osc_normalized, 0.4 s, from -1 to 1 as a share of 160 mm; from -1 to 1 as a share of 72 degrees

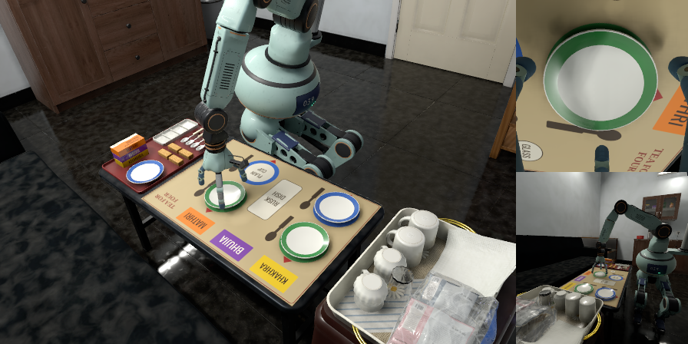R 64 -489 473, 0 -2 -100, -27 -96 2, 140, tips 0 -78 147, 68 39 147, -67 39 146. Base. Camera 798 -1058 1240, -56 56 -62, 75 66 -8

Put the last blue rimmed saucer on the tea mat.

[-0.558, -0.150, 0.088, 0.000, 0.000, 0.000, -0.97, 0.000, 0.000, 0.000, 0.000, 0.000, 0.000, 0.000, 0.000, 0.000, 0.000, 0.000, 0.000]
